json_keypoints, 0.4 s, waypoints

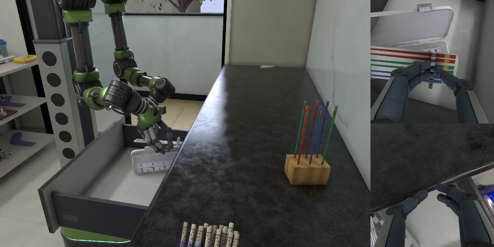R 421 -460 248, 52 -24 -82, -42 -91 0, 17, tips 0 -17 146, 12 16 146, -12 16 146. L 288 -170 133, 0 -54 -84, -100 -3 1, 2, tips 0 10 145, 12 -9 145, -12 -9 145. Base. Camera 557 -1309 727, -8 91 -42, 100 8 -1
{"right": {"points": [358.1, -430.3, 346.7, 428.3, -443.1, 248.4, 412.8, -476.4, 248.5], "thumb": [0.0, -17.5, 145.6], "index": [11.5, 16.3, 146.4], "middle": [-11.5, 16.4, 146.4]}, "left": {"points": [287.1, -104.9, 234.1, 276.7, -170.0, 133.3, 298.6, -169.4, 133.0], "thumb": [0.0, 9.6, 145.4], "index": [11.5, -9.3, 145.4], "middle": [-11.5, -9.4, 145.0]}, "base": [0.0, 0.0, 0.000]}

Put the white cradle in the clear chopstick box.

{"right": {"points": [358.0, -430.9, 346.4, 428.2, -443.5, 248.2, 412.7, -476.9, 248.2], "thumb": [0.0, -18.2, 145.2], "index": [11.5, 16.2, 146.4], "middle": [-11.5, 16.7, 146.5]}, "left": {"points": [289.8, -194.4, 235.7, 287.5, -226.3, 119.6, 306.8, -221.1, 119.5], "thumb": [0.0, -10.6, 135.0], "index": [11.5, 10.1, 135.0], "middle": [-11.5, 5.9, 137.3]}, "base": [0.0, -0.1, 0.000]}
